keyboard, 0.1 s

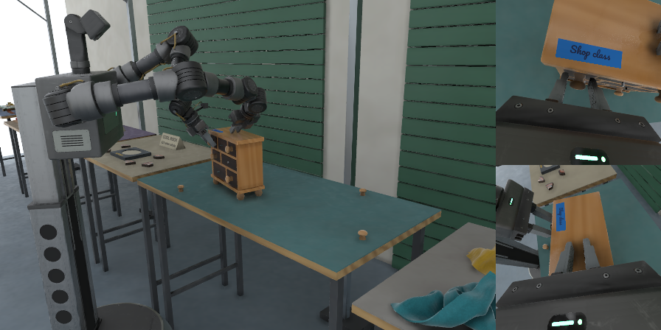R -62 316 1636, -42 63 65, 83 0 55, 20. L -170 379 1682, 50 82 26, 47 -1 -88, 38. Base. Camera 574, -1 27 96, 100 3 0

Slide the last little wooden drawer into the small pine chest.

-
